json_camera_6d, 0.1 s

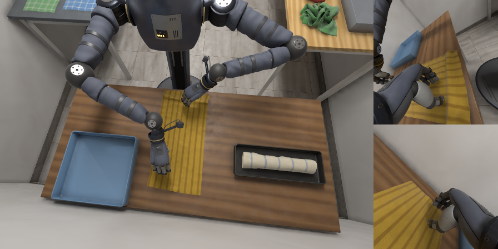R -86 179 792, 8 56 82, 14 81 -57, 38, tips 15 20 125, 21 73 125, 4 73 125, -13 74 121, -28 76 109. L 28 -133 907, 2 34 94, 96 -26 7, 42, tips 15 -17 125, 21 -75 125, 4 -74 125, -13 -75 122, -28 -78 110. Base. Camera 877, -3 -32 -95
{"right": {"position": [-0.086, 0.179, 0.792], "rotation": [0.988, -0.156, 0.012, 0.135, 0.811, -0.570], "gripper": 0.038, "thumb": [0.015, 0.020, 0.125], "index": [0.021, 0.073, 0.125], "middle": [0.004, 0.073, 0.125], "ring": [-0.013, 0.074, 0.121], "little": [-0.028, 0.076, 0.109]}, "left": {"position": [0.028, -0.133, 0.907], "rotation": [-0.268, -0.903, 0.337, 0.963, -0.260, 0.069], "gripper": 0.042, "thumb": [0.015, -0.017, 0.125], "index": [0.021, -0.075, 0.125], "middle": [0.004, -0.074, 0.125], "ring": [-0.013, -0.075, 0.122], "little": [-0.028, -0.078, 0.110]}, "base": [0.000, 0.000, 0.000]}

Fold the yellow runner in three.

{"right": {"position": [-0.097, 0.141, 0.801], "rotation": [0.991, -0.134, 0.010, 0.120, 0.854, -0.507], "gripper": 0.038, "thumb": [0.015, 0.020, 0.125], "index": [0.021, 0.072, 0.125], "middle": [0.004, 0.073, 0.125], "ring": [-0.013, 0.074, 0.121], "little": [-0.028, 0.076, 0.109]}, "left": {"position": [0.039, -0.117, 0.896], "rotation": [-0.415, -0.852, 0.320, 0.909, -0.401, 0.112], "gripper": 0.040, "thumb": [0.015, -0.021, 0.124], "index": [0.021, -0.073, 0.126], "middle": [0.004, -0.074, 0.125], "ring": [-0.013, -0.074, 0.122], "little": [-0.028, -0.076, 0.110]}, "base": [0.000, 0.000, 0.000]}
